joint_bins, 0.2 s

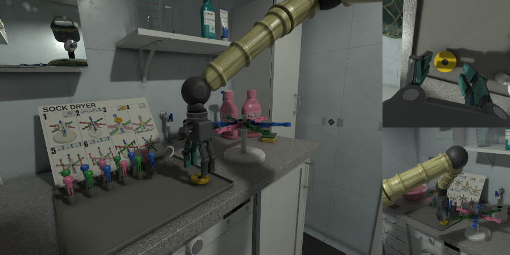R joints 116 34 43 107 104 54 -26, 720 -166 60, 1 1 -100, 100 -8 1, 70. Torso joints 754. Base. Camera 326 224 307, 71 -67 -22, -69 -72 -5

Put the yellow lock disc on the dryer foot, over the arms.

128 128 128 128 128 128 127 159 128 128 128 128
